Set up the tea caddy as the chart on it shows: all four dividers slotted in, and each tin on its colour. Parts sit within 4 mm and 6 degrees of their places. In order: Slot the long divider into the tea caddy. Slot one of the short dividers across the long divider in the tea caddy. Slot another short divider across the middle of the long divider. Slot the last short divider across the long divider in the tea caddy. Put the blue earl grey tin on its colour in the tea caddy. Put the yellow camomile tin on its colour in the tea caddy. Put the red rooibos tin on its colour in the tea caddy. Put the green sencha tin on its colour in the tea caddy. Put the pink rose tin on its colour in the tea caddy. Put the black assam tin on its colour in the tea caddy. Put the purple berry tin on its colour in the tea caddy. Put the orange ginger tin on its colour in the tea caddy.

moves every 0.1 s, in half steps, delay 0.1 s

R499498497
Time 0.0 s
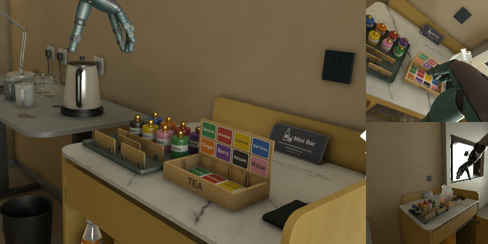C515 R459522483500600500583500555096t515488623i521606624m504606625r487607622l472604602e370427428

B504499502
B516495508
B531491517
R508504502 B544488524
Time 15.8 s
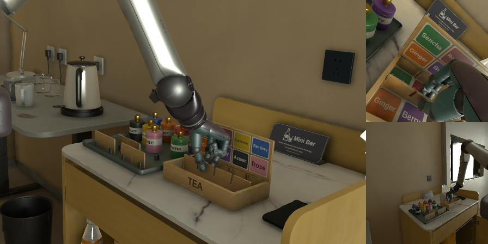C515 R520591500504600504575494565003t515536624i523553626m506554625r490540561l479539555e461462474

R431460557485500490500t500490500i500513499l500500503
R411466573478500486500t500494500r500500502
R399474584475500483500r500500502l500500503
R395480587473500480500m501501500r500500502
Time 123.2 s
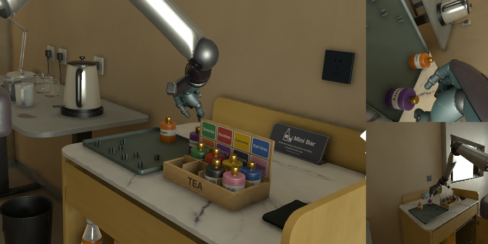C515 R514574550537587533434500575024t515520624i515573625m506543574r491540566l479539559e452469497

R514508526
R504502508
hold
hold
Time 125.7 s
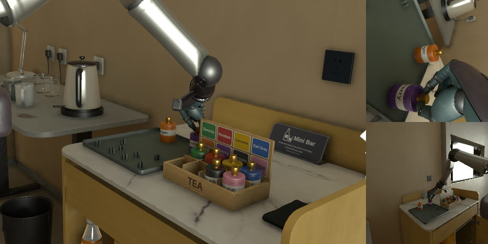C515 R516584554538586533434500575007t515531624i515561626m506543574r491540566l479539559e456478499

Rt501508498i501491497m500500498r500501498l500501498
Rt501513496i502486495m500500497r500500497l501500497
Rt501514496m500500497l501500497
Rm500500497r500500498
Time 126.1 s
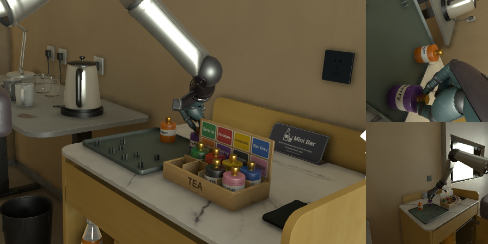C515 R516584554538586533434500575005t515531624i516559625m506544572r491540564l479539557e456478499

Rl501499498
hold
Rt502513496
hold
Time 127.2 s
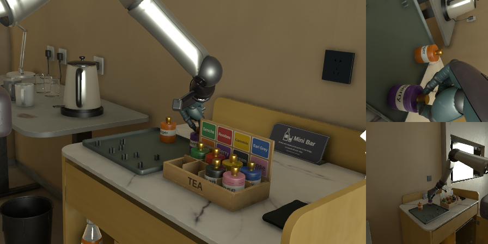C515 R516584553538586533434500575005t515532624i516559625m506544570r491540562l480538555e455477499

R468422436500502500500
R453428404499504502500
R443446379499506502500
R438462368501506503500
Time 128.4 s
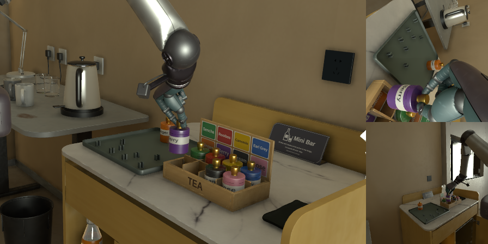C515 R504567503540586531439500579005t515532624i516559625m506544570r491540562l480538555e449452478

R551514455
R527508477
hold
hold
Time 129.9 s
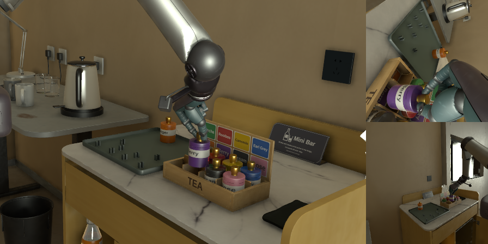C515 R514571494540587530440500580005t515532624i516559625m506544570r491540562l480538555e457459476

R498546499
R498548499
R498542499
R498534499
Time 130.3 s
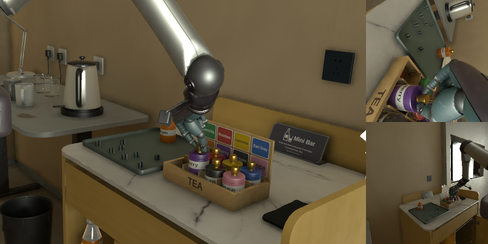C515 R514579494540587530440500580005t515532624i516559625m506544570r491540562l480538555e461463476

R498524499
R498514499
hold
hold
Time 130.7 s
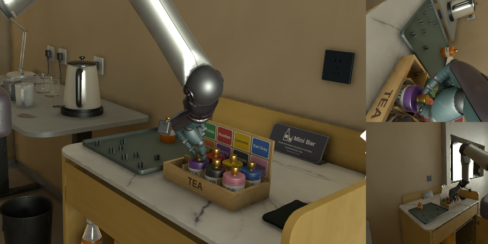C515 R514583494540587530440500580005t515532624i516559625m506544570r491540562l480538555e463466476

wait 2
Rt501507498i501494498l499500500
R498496499t499500500i500499500l500500499
R498494499t500498500i500502500l501500500
R497488501t500496500i499504500l501500500
R496466509t501490500i500512500m500500501r500500501l500500501
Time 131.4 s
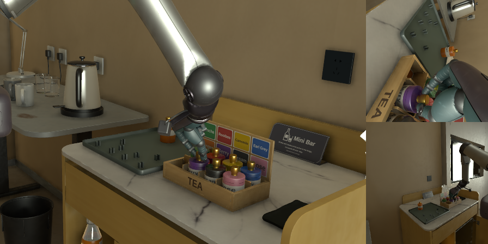C515 R514582494540587530440500580009t515529624i516561625m506544570r491540562l480538555e463466476

R492446526t500489500i499513500m500500502r500500502l500500501
R485442559500498500500t500493500m500499503l499501504
R476456594i500504500m500500502r499500502
R470474619500496500500m500500502r499500502
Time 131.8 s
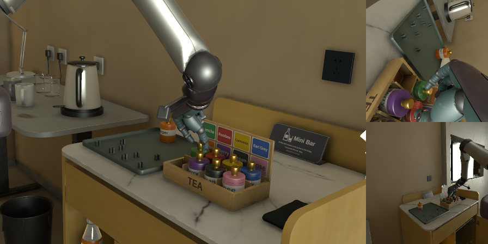C515 R513575500540587530440500580024t515520624i515574625m506543572r491540564l479538557e459462478

R466486631500496500500m500501502
R466492636500496500500m500500502r500500501l500500501
R465494637500496500500
R465496637500496500500
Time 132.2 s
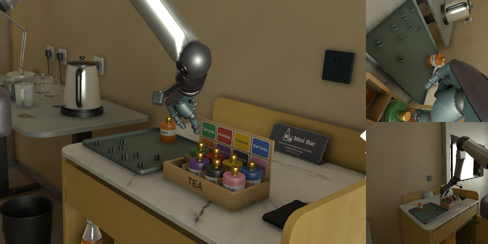C515 R508573520539587531438500579025t515519624i515574625m506543574r490540566l478539559e452459485

R465496637501496498500
R466496636501496498500
R466496636501496498500
R466496636
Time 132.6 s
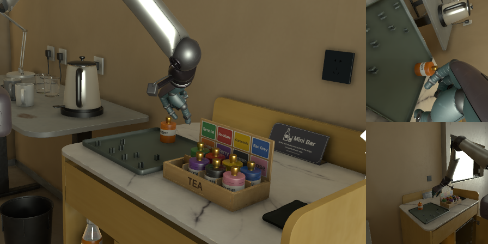C515 R503573542539587531437500577024t515519624i515574625m506543574r490540566l478539559e446460493

R466496636502496501500
R466496636502496501500
R466498631
R470508614501496498500
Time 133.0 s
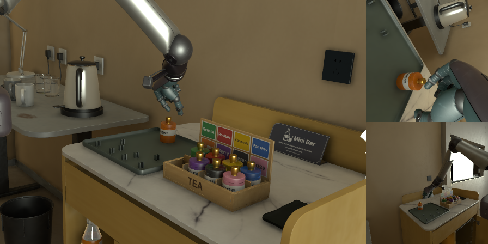C515 R497573564537587532435500576024t515519624i515574625m506543574r490540566l478539559e442464501

R477516590
R485516555
hold
hold
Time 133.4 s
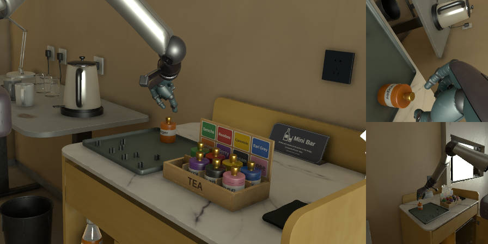C515 R493575579538587533434500575024t515519624i515574625m506543574r490540566l478539559e439470508

R500500500
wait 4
R501496496
R502496494
hold
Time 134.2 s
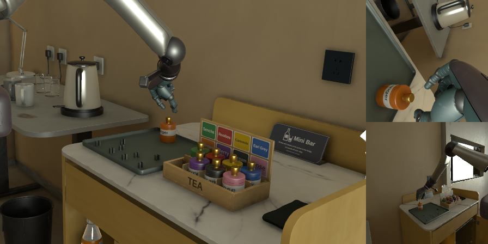C515 R493575579538586533434500575024t515519624i515574625m506543574r490540566l478539559e439470508

hold
hold
hold
R499514497t500505500i500495500
R499530497
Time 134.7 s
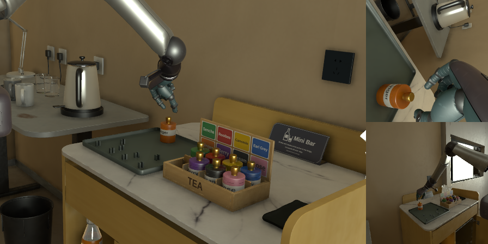C515 R494575579538586533434500575024t515520624i515574625m506543574r490540566l478539559e439470508

R499542497t500505500i500495500
R501542498t500504500i500495500
R499534497t500504500i500495500
R499524497t500504500i500494500
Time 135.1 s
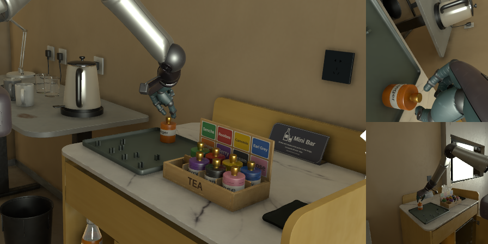C515 R494581579538587533434500575015t515526624i515568626m506543574r490540566l478539559e442474509

R499514497t500504500i500494500
Rt500504500i500494500
Rt500504500i500494500
Rt500504500i501494500
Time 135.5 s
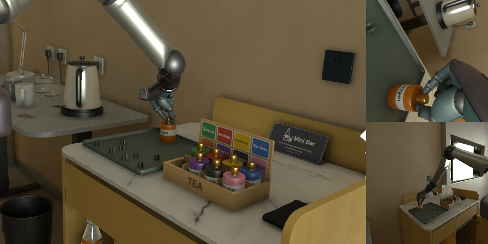C515 R494584579538586533434500575008t515530624i515562626m506543574r490540566l478539559e442475510

Rt500504499i501495498
Rt501509497i502490496m500500497r500500498l501501498
Rt501515495i502486494r500500497l501501497
Rt502515495m500500497
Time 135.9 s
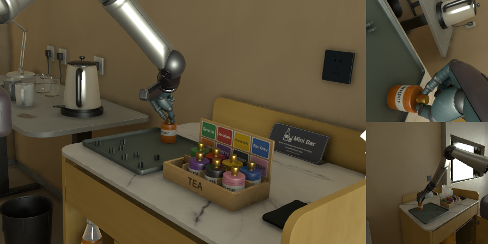C515 R494584579538586533434500575006t515530625i516559626m506543574r490540566l478539559e442475510

Ri502486495m500500497r500500497l501501497
Rm500500497r500500497
Rt502515496l501499499
Rl501498499
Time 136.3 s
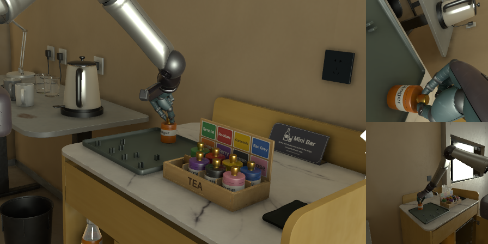C515 R494584579538586533434500575005t515531624i516559625m507544570r490540562l479540555e442475510

Rm500500499
hold
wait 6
R500470486
R501442469
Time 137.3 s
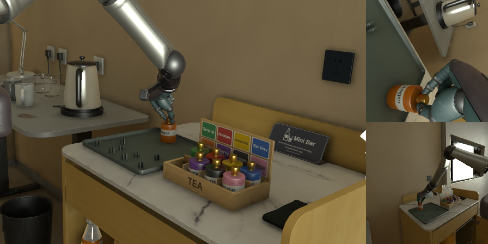C515 R494584579538587533434500575005t515531624i516559625m507544568r490540561l480538554e442475509

R501426436500502500500
R502430403500504500500e490424446
R504446378
R504462364499504502500
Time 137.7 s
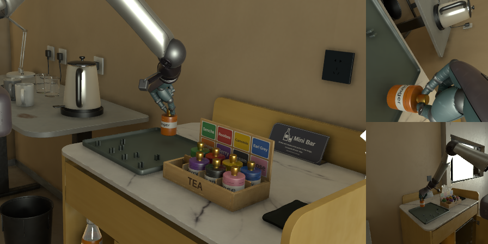C515 R494575571538586533434500575005t515531624i516559625m507544568r490540561l480538554e440466505

R503476358499504502500
R503482354499506502500
R503486354
R506486353500506500500
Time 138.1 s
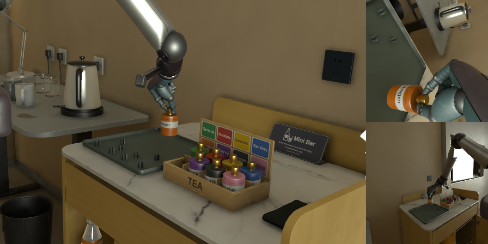C515 R495570547539587532437500577005t515531624i516559625m507544568r490540561l480538554e441455492

R509486355
R514486356500504500500
R526486359499504502500
R536490366499506502500
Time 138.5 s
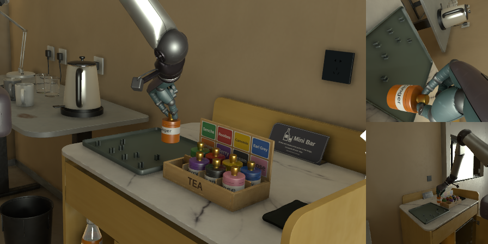C515 R497567524540586531438500579005t515531624i516559625m507544568r490540561l480538554e443451484

R540500385
R538512410500504500500
R525514444
R514510471
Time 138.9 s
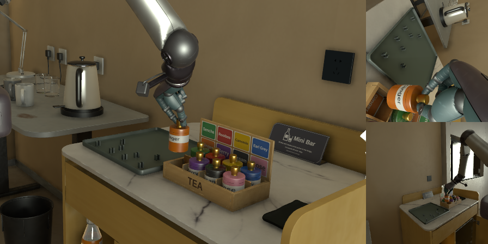C515 R503567508540587530440500580005t515531624i516559625m507544568r490540561l480538554e447452479

hold
hold
hold
hold
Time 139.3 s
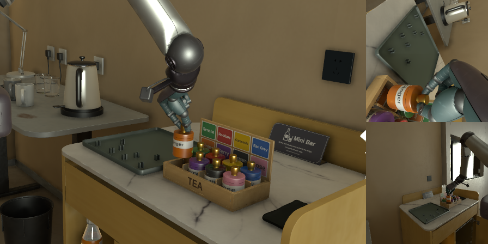C515 R505569504540587530441500581005t515531624i516559625m507544568r490540561l480538554e450453479

hold
hold
R497500501
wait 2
R499504502
R501512506498500499500
R501522506
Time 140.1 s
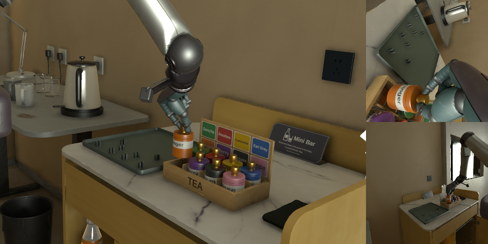C515 R505569504540587530441500581005t515531624i516559625m507544568r490540561l480538554e450453479

R501532503
R500540500
R499546497
R498548499
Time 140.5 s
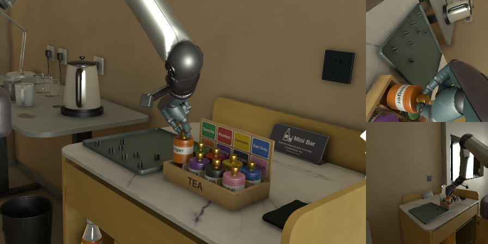C515 R505574505541587529441501581005t515531624i516559625m507544568r490540561l480538554e452456480

R498542499
R498534499
R498524499
R498514499
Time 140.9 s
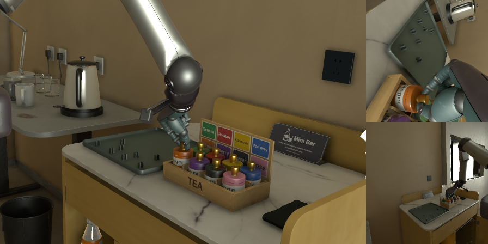C515 R505581505541587529441501581005t515531624i516559625m507544568r490540561l480538554e456461481

hold
hold
hold
hold
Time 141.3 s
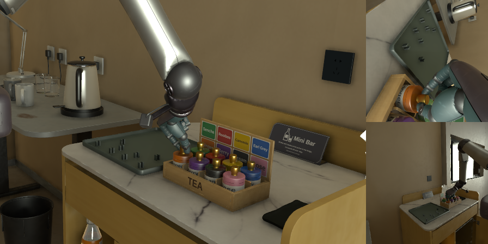C515 R505583505541587529441501581005t515531624i516559625m507544568r490540561l480538554e457462481

Rt501508498i501493498l500499500
R498496499t500499500i500499500l500500501
R498494499t500498500i500502500l500501500
R498488499t500496500i499504500l500501500
R499464497t500491500i499512500m500500502r500500501l500500501
R499436497t500479500i499523500r500500502l500500503
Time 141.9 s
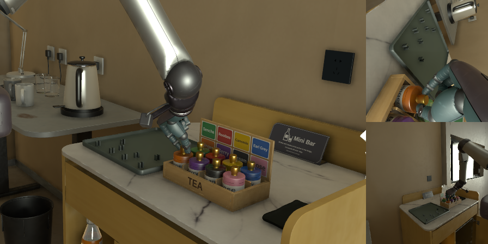C515 R505582505541587529441501581009t515528625i516561625m507544568r490540561l479539554e457462481

R501402496500496500500t500478500i499525500m500500502r500501503
R503378492502494501500i500518500m500500502r500501503l500501503
R513366480502492501500m500500504r500500502l501500502
R523366465502492501500r500500502l500500502
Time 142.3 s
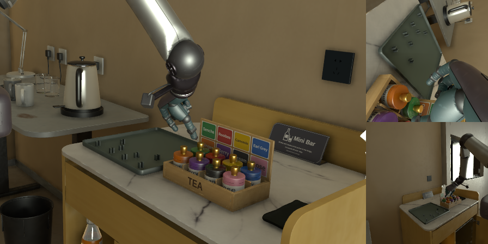C515 R505570505540587530440501580044t515506625i514587626m507544571r490541564l479539558e450454479

R541388438500492500500
R552414417500492500500r500500501
R556450412500492500500
R550478420
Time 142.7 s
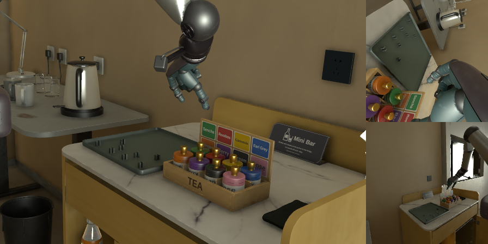C515 R512549495539586532436500577048t515504625i515589626m507544574r490541566l478539559e446448472

R534496445500496500500
R517500471500498500500
hold
hold
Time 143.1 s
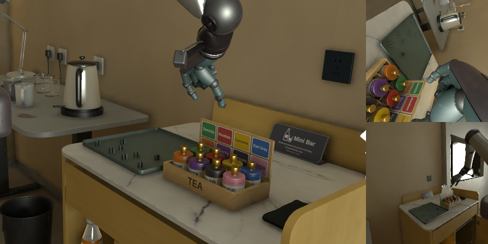C515 R517548487538587533434500575048t515504625i515589626m507544574r490541566l478539559e450450470

hold
R498500499
hold
hold
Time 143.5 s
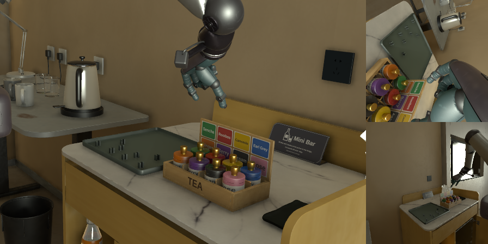C515 R517548487538587533434500575048t515504625i515589626m507544574r490541566l478539559e451450470

hold
hold
hold
hold
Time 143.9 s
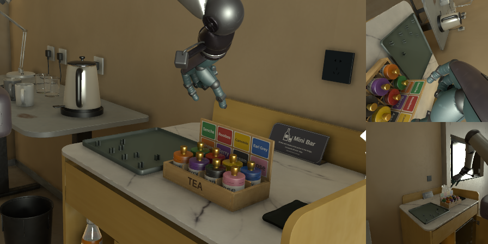C515 R517548487538587533434500575048t515504625i515589626m507544574r490541566l478539559e451450470

done
